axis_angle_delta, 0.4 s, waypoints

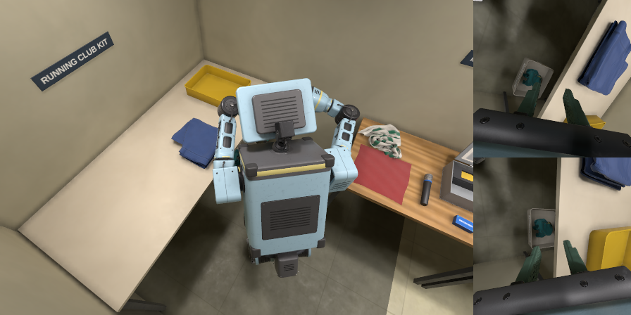R 568 -79 147, 18 46 -87, 32 81 50, 40. L 394 -8 150, 19 47 -86, 31 81 50, 41. Base. Camera -422 269 1204, 55 -8 -83, -14 -99 0

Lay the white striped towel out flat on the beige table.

right position: 0.0 -0.1 0.0; rotation: 0.73 -0.63 -0.26 0.1
left position: -0.1 -0.1 0.0; rotation: 0.81 -0.54 -0.22 0.1
base: -1.6 -3.0 -1.7
